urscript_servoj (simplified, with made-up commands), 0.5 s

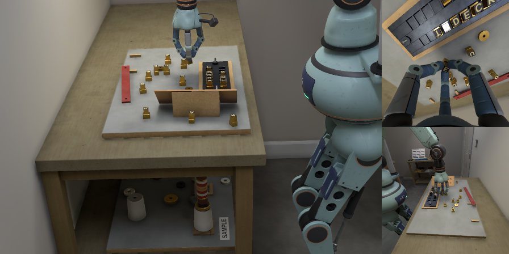R joints 6 28 112 1 35 -39, 455 -52 92, 1 0 -100, 85 52 1, 11, tips 0 -12 146, 13 6 147, -13 6 147. Torso joints 316. Base. Camera 390 1538 722, 4 -87 -49, -100 -2 -4
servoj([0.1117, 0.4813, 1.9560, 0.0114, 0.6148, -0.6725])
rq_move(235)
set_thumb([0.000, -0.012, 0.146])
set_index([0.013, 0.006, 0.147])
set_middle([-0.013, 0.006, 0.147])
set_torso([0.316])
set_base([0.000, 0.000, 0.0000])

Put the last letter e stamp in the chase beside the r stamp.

servoj([0.0688, 0.3458, 2.2238, 0.0106, 0.4824, -1.3818])
rq_move(255)
set_thumb([0.000, -0.009, 0.144])
set_index([0.004, 0.003, 0.143])
set_middle([-0.004, 0.004, 0.143])
